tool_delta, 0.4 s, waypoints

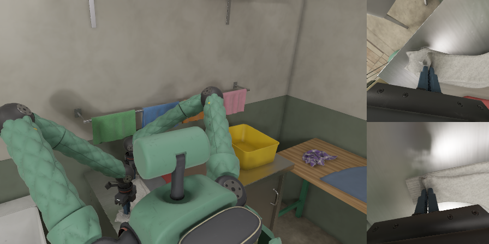R -263 920 1315, 0 100 -1, 54 -1 -84, 4. L -245 920 1033, 0 100 0, 40 0 92, 3. Base. Camera 948, 1 40 92, 100 -3 0

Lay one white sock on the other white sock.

R498501508501500500502 L501498508500500500497 B500500500
